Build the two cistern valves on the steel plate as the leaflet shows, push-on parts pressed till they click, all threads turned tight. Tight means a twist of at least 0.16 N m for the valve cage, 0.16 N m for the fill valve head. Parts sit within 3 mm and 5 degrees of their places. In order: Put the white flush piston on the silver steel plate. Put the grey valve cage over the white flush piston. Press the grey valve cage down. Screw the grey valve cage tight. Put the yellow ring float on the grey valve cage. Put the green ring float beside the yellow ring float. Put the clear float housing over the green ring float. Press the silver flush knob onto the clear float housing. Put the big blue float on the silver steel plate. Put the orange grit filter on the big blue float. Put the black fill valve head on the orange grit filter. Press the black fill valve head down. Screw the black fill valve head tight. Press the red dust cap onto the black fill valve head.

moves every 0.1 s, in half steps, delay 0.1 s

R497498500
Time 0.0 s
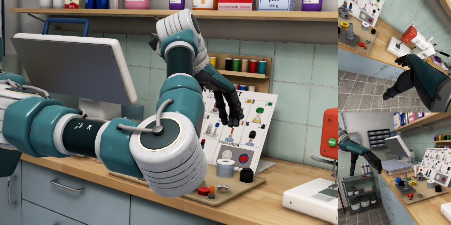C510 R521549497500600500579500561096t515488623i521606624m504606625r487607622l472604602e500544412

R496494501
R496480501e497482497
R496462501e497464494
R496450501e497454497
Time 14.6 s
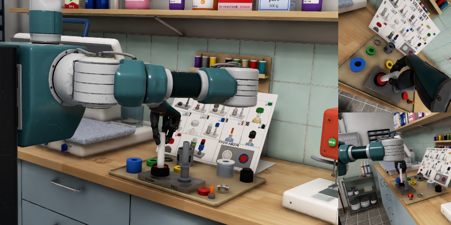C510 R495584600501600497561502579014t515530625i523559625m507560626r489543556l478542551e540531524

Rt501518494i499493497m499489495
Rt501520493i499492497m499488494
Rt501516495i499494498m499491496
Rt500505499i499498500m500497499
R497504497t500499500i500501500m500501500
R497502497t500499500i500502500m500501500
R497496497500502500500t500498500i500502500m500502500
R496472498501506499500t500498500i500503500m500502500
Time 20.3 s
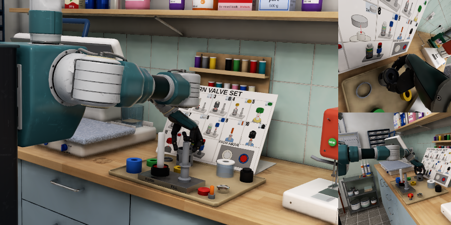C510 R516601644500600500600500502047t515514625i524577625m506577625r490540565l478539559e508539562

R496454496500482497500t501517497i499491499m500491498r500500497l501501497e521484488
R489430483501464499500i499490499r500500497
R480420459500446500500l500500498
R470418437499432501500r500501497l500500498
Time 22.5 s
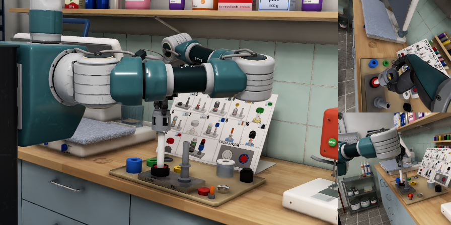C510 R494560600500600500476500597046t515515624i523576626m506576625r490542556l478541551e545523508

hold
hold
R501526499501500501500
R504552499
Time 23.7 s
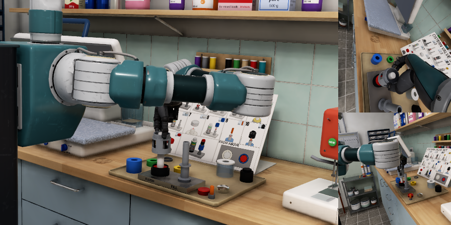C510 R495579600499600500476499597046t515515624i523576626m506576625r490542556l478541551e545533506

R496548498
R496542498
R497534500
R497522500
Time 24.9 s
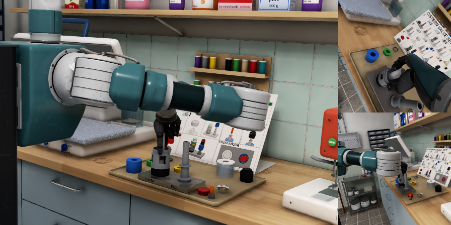C510 R495591600499600500518500598046t515515624i524576625m506576625r490542556l478541551e544542509

R496506498500612500500
R496506498499614499500e461488604
R496504498499610499500e459446605
R497504497499586496500e466444580
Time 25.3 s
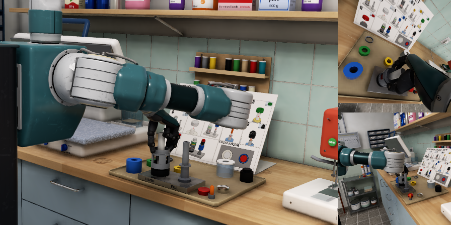C510 R495591600499600501584501554046t515515624i523576625m506576625r490543556l478541551e537545527

R497504497499558499500e475464549
R497504497499542499500e481480532
R497504497499538499500e482482528
R497504497497538500500e482476528
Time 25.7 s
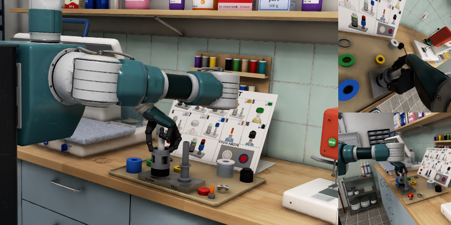C510 R495591600500600501599500511046t515515624i523576625m506576625r490543556l478541551e530535541

R497504497499542501500e481478526
R497504497500566500500e472464538
R496504496500594500500
R496504496499608501500
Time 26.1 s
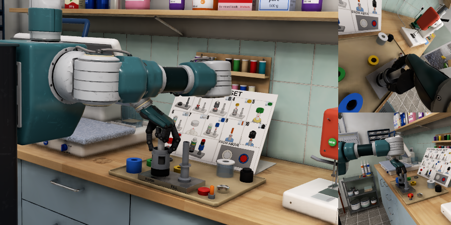C510 R495591600500600501596500473046t516515624i524576625m506575625r490543556l478541551e527530546

R497504494499612501500
R496504493500614500500
R496502493500614500500
R496502493499614501500
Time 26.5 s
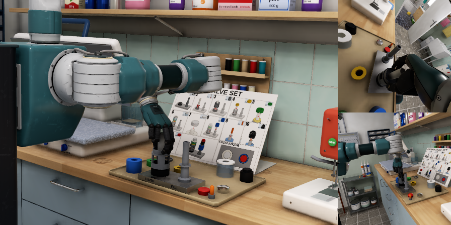C510 R495591599501600501546501411046t517514624i524575625m506575625r490543556l478541551e521528552

R496504493500614503500
R494504494500614503500
R494502494500612503500
R494502494499600501500t500519497i500494499m499496499
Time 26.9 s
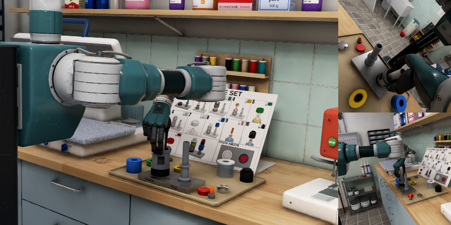C510 R495591599500600501465501406046t516513625i523574625m506573624r490543556l478541551e524533549

R494504494499584501500
R494502494500552503500
Rt504520497i500496499m500496499
R494502494500504500500
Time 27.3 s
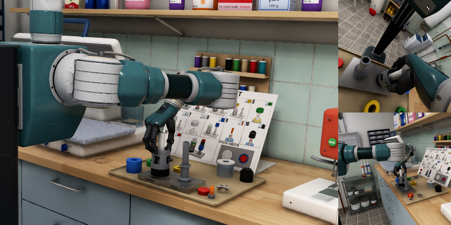C510 R495591599500600501424501435046t512512624i524573625m505574624r490543556l478541551e531535541

Rt506520497i499496499e491410514
Re484376521
hold
Rt504520498
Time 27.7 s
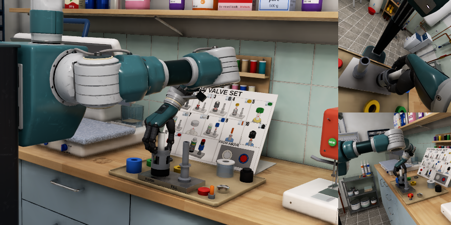C510 R494591599501600501424501435046t514512624i523574625m505573624r490543556l478541551e530522542

R497502494
Rt503516499i500496500m500497500
Rt501506500i500498500m500499500
R494500494t500499500i500500499m500500499
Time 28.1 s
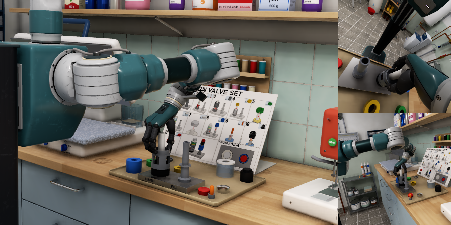C510 R494591599500600501424501435047t515512624i523574625m505574625r490543556l478541551e529519543

Rt500499500i500501500m500501500
R497498497499498501500t501499500i500503500m500502500
R497498500499486501500t501499499i500503500m500503500
R497498500499468499500t502497500i500506500m500507500r500500501l500500501
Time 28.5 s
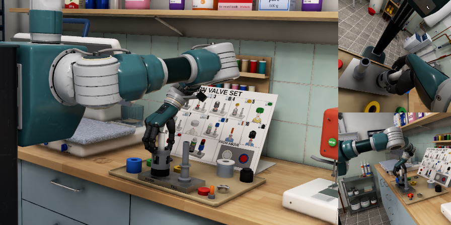C510 R495591598500600501425500434052t514509624i523576625m505575624r490543556l478541551e529519543

R496500501499436499500t501495500i500509501m500509501r500497503
R497498503499406499500t500497501m501508501r500498506l501498505
R497498503499390499500t500501500r500500504l500499504
R500498503499386499500t500503500r500500503l500499502
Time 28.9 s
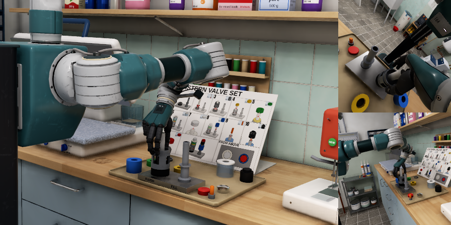C510 R495591599500600500469500405065t515504624i523585626m506585625r490541561l478540555e523520550

R500500500499384499500t500503500r500500502l500500502e470474523
R500498500500384497500
R499498501500386497500r500500502
R499498501499386499500r500500502l500500502
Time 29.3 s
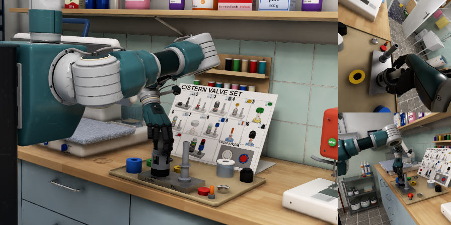C510 R495591599500600500561500420062t515508624i523585626m506585625r490541563l478540557e517513555

R499500501499386499500
R499498501499386499500r500500502l501500501
R497498503500388500500r500499501l501499501e526464461
R496498501500388500500
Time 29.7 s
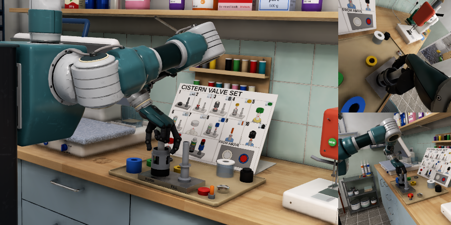C510 R495591600500600500598500483062t515508624i523585626m506585625r490541565l478540559e519508551

R496500501500386497500
R496500501501386499500
R496500501500388500500i501501500e549482418
R496500498500388500500
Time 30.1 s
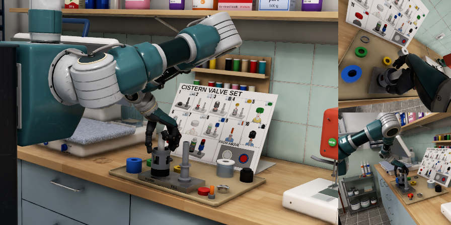C510 R495591600500600500578500562062t515508624i523585626m506585625r490540566l479539560e528502538

R496500498500386500500
R496500498500388500500
R496500498500400500500e517486448
R496498501500416500500
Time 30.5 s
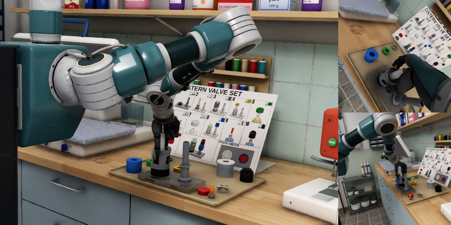C510 R494592599501600499507501600063t515508624i524586626m506585625r490540566l479539560e536499521

R497498503501450501500
R498496504501482501500
hold
hold
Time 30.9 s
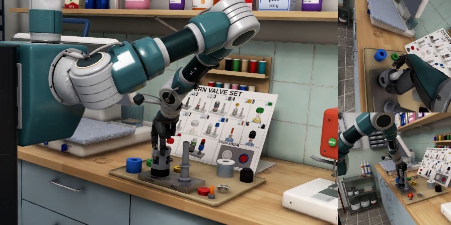C510 R494591600501600500475500597063t515508624i524586626m506585625r490540566l479539560e534493520

R500500500501504501500t500501500i500499500m500498500e509518495
R499500501500508500500t500505500i500496500m500495500e516524488
R497500500500508500500m500495500e514524489
R497500500500508500500t500504500i500496500m500495500e512522492
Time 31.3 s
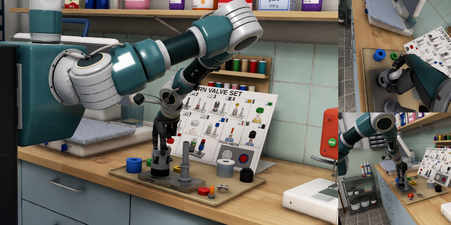C510 R494591600500600500479500598056t515511625i524583626m506581625r490540566l479539560e536497518

R497500500500508500500t500504500i500495500m500495500e512522492
R497500500500510500500t500504500i500495500m500495500e511528495
R497500500500522500500t500499500i500495500m500495500e514538495
R497500500500540500500i500494500m500500499
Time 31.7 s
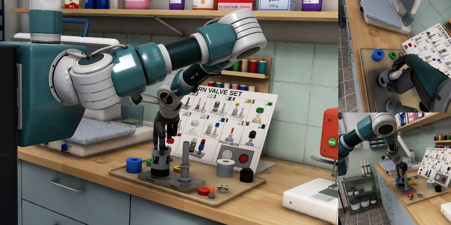C510 R494591600500600500486500599049t515513625i524578626m506577625r490540566l479539560e538501517

R497500500500570500500i500494500
R499500499500598500500t500503500i499498500m500498500
R499500499501610499500t500509499i499496499m500494499r500500499l500500499e474514574
R501500499501612499500t501515498i499493498m500491498r500500497l501500497
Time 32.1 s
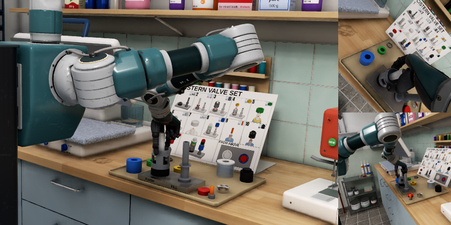C510 R495591600499600500542500591048t515513625i524575626m507578625r490540566l479539560e539508521

R500500497500612500500t501516498i499492498m500491498
R499500496500612500500t501516498i498491498m499490498r500500497l501500497e451512585
R499498496500612500500r500500497l500500497e446506579
R497498494499612499500t500516498
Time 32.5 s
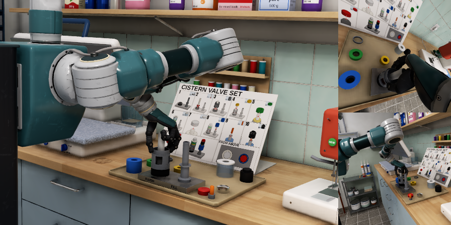C510 R495592600499600501595500531046t516515624i524574625m506577625r491540562l479539556e530511539

R497500494500610500500m500490498r500500497l500501498
R496500493499610501500e461514546
R496500493499612501500t498516498r500501497l500501498e465506536
R494500494500612500500e474512528
